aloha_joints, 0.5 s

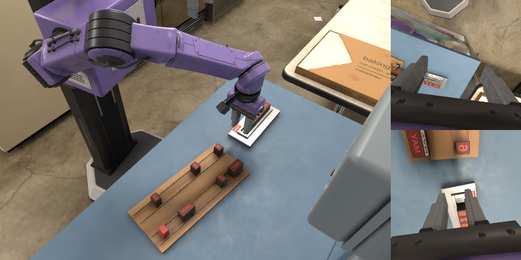R joints 126 5 41 80 -20 -73 -12, 546 -44 97, 1 0 -100, -98 21 -1, 32. L joints 154 55 71 127 0 -121 111, 298 169 310, 0 0 -100, 0 100 0, 94. Torso joints 652. Camera 698 -629 773, -30 57 -76, 88 47 0
[2.680, 0.967, 1.245, 2.217, -0.002, -2.112, 1.930, 1.00, 2.207, 0.082, 0.716, 1.404, -0.343, -1.267, -0.215, 0.34, 0.652]

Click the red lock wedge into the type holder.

[2.680, 0.966, 1.245, 2.218, -0.003, -2.112, 1.930, 1.00, 2.373, 0.478, 0.514, 1.727, -0.519, -1.180, -0.350, 0.34, 0.652]
